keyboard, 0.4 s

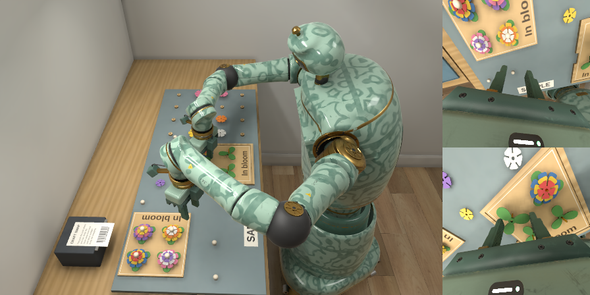R -77 862 853, 0 100 0, 50 0 86, 54. L -104 784 592, 3 100 1, 51 -3 86, 39. Base. Camera 924, -2 68 73, 100 2 0

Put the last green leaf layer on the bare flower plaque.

R> f11 x4
